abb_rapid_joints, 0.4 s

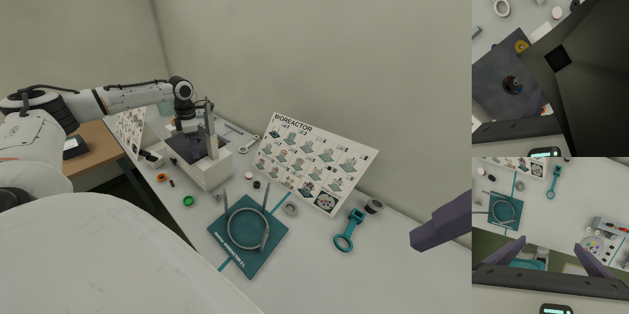R joints 132 43 -97 115 127 -97 72, 335 -162 1161, 0 0 -100, 0 -100 0, 128. L joints 90 76 -93 91 90 -87 -19, 441 478 942, 0 0 -100, -56 -83 0, 33. Torso joints 391. Base. Head 36 42. Camera 138 49 1366, 60 44 -67, 59 -81 0
T_ROB_R: MoveAbsJ [131.9,43.3,-97.4,115.4,126.7,-96.6,72.3], vmax, fine, tool0;
T_ROB_R: g_MoveTo 128.0;
T_ROB_L: MoveAbsJ [90.1,75.8,-92.8,90.8,90.1,-87.2,-19.4], vmax, fine, tool0;
T_ROB_L: g_MoveTo 32.6;
Set_torso [390.8];
Set_base [0.0,0.0,0.0];
Set_head [36.1,42.1];

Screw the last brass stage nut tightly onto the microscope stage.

T_ROB_R: MoveAbsJ [131.9,43.4,-97.4,115.5,126.6,-96.6,72.3], vmax, fine, tool0;
T_ROB_L: MoveAbsJ [88.1,75.8,-90.4,90.5,89.8,-87.7,22.3], vmax, fine, tool0;
T_ROB_L: g_MoveTo 20.6;
Set_base [-0.1,0.0,0.0];
